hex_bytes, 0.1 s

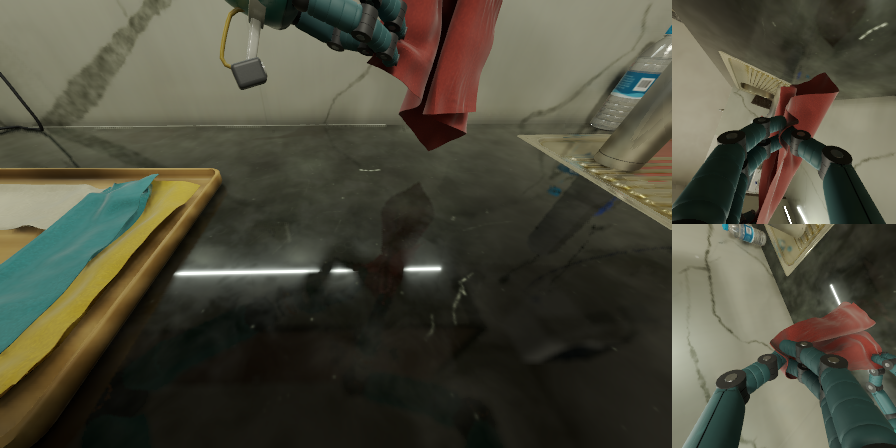R 133 -165 317, 34 70 63, -32 71 -62, 0, tips 0 -4 146, 12 3 147, -12 5 147. L 48 15 284, 91 37 21, -32 28 90, 0, tips 0 5 146, 12 -5 147, -12 -4 147. Base. Head 0 42. Camera 1053, 0 67 74, 100 0 0

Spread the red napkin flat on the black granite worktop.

8177FB7F87FB7B57C6FED8008008008008008008008008007E580F7CD808848849FFF800800800800800800800800800800800800800800
